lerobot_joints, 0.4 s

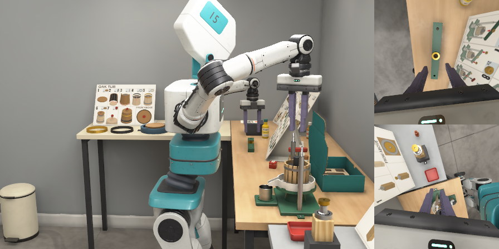R joints 149 53 -124 93 -57 105 -34, 410 -330 353, 0 -1 -100, -93 37 -1, 22. L joints 118 105 -109 78 -95 99 -102, 262 677 100, 1 -7 -100, 97 23 -1, 59. Torso joints 383. Base. Camera 277 -1752 679, -15 96 -22, 99 15 -1
{"right_j1.pos": 149.4, "right_j2.pos": 52.5, "right_j3.pos": -124.1, "right_j4.pos": 93.2, "right_j5.pos": -56.8, "right_j6.pos": 104.6, "right_j7.pos": -33.7, "right_grip.pos": 17, "left_j1.pos": 118.4, "left_j2.pos": 104.6, "left_j3.pos": -108.7, "left_j4.pos": 77.7, "left_j5.pos": -94.6, "left_j6.pos": 98.6, "left_j7.pos": -102.3, "left_grip.pos": 46, "t1.pos": 383.0, "forward.pos": 0.0, "left.pos": 0.0, "turn_left.pos": 0.0}

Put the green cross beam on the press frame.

{"right_j1.pos": 149.4, "right_j2.pos": 52.5, "right_j3.pos": -124.1, "right_j4.pos": 93.2, "right_j5.pos": -56.8, "right_j6.pos": 104.6, "right_j7.pos": -33.7, "right_grip.pos": 17, "left_j1.pos": 115.1, "left_j2.pos": 104.3, "left_j3.pos": -113.0, "left_j4.pos": 75.7, "left_j5.pos": -96.1, "left_j6.pos": 90.2, "left_j7.pos": -115.9, "left_grip.pos": 46, "t1.pos": 382.8, "forward.pos": 0.0, "left.pos": 0.0, "turn_left.pos": 0.0}
